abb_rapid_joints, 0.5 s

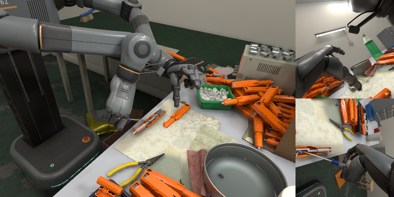R joints 85 21 -84 60 79 -107 100, 620 -73 798, -49 -3 -87, 52 -81 -27, 0, tips 18 33 108, 25 56 109, 6 45 64, -14 43 56. L joints 58 52 -70 84 113 22 -28, 774 102 853, 69 -49 -53, -52 18 -84, 73, tips 33 14 121, 30 -110 121, 6 -40 65, -13 -38 59. Torso joints 513. Camera 956 -388 1192, -46 67 -57, 82 58 2
T_ROB_R: MoveAbsJ [85.4,21.3,-83.6,59.7,78.9,-106.9,99.6], vmax, fine, tool0;
T_ROB_R: g_MoveTo 0.4;
T_ROB_R: Set_thumb [17.5,33.3,107.6];
T_ROB_R: Set_index [24.7,55.8,108.8];
T_ROB_R: Set_middle [5.6,44.7,63.6];
T_ROB_R: Set_ring [-13.6,43.0,56.3];
T_ROB_L: MoveAbsJ [58.3,52.3,-69.6,84.3,113.3,22.4,-27.6], vmax, fine, tool0;
T_ROB_L: g_MoveTo 73.2;
T_ROB_L: Set_thumb [33.1,14.4,121.0];
T_ROB_L: Set_index [29.6,-110.4,120.7];
T_ROB_L: Set_middle [5.6,-40.2,64.5];
T_ROB_L: Set_ring [-13.0,-37.6,59.3];
Set_torso [512.5];

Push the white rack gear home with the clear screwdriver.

T_ROB_R: MoveAbsJ [85.5,21.4,-83.5,59.9,79.0,-107.1,99.7], vmax, fine, tool0;
T_ROB_R: g_MoveTo 0.0;
T_ROB_R: Set_thumb [21.3,45.6,102.4];
T_ROB_R: Set_index [23.7,40.9,97.8];
T_ROB_R: Set_middle [5.6,44.7,63.5];
T_ROB_R: Set_ring [-13.5,43.1,56.3];
T_ROB_L: g_MoveTo 73.3;
T_ROB_L: Set_thumb [32.9,14.8,120.8];
T_ROB_L: Set_index [29.6,-110.2,120.7];
T_ROB_L: Set_middle [5.6,-40.2,64.4];
T_ROB_L: Set_ring [-12.8,-37.7,59.2];
